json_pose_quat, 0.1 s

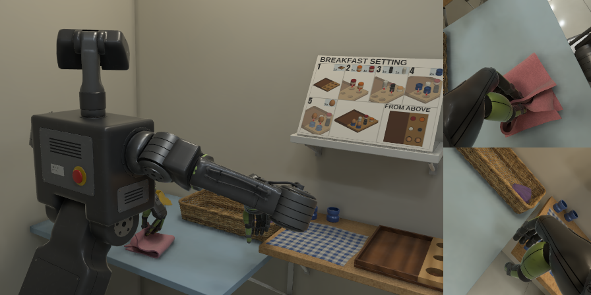R 422 -253 123, 1 1 -100, 96 28 1, 45, tips 15 17 124, 21 76 125, 4 77 125, -12 77 122, -27 79 109. L 357 137 54, -18 30 -94, -23 91 34, 0, tips 15 -36 126, 22 -52 126, 2 -50 125, -13 -47 122, -27 -49 109. Base. Camera -708 -872 707, 81 53 -23, 55 -83 2
{"right": {"position": [0.422, -0.253, 0.123], "rotation": [0.000, -0.601, -0.799, -0.006], "gripper": 0.045, "thumb": [0.015, 0.017, 0.124], "index": [0.021, 0.076, 0.125], "middle": [0.004, 0.077, 0.125], "ring": [-0.012, 0.077, 0.122], "little": [-0.027, 0.079, 0.109]}, "left": {"position": [0.357, 0.137, 0.054], "rotation": [0.071, 0.127, -0.976, -0.164], "gripper": 0.000, "thumb": [0.015, -0.036, 0.126], "index": [0.022, -0.052, 0.126], "middle": [0.002, -0.050, 0.125], "ring": [-0.013, -0.047, 0.122], "little": [-0.027, -0.049, 0.109]}, "base": [0.000, 0.000, 0.000]}

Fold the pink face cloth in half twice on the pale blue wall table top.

{"left": {"position": [0.352, 0.136, 0.053], "rotation": [0.053, 0.135, -0.975, -0.166], "thumb": [0.020, -0.077, 0.105], "index": [0.019, -0.030, 0.115], "middle": [0.005, -0.041, 0.120], "ring": [-0.013, -0.048, 0.122], "little": [-0.028, -0.050, 0.109]}}
